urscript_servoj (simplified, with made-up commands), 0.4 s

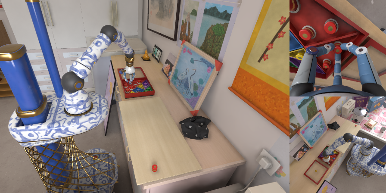R joints -37 48 14 86 -12 45 -36, 428 395 37, 0 4 -100, -1 100 4, 19, tips 0 -18 146, 15 8 146, -16 9 146. Torso joints 524. Base. Camera 223 -821 723, 22 79 -56, 97 -25 4
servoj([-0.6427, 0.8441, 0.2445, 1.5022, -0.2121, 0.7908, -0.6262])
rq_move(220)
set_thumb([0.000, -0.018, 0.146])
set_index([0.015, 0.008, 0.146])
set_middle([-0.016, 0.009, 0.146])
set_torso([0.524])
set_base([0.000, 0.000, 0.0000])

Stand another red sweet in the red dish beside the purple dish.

rq_move(216)
set_thumb([0.000, -0.020, 0.146])
set_index([0.017, 0.009, 0.146])
set_middle([-0.017, 0.010, 0.146])
set_base([0.000, 0.000, -0.0001])
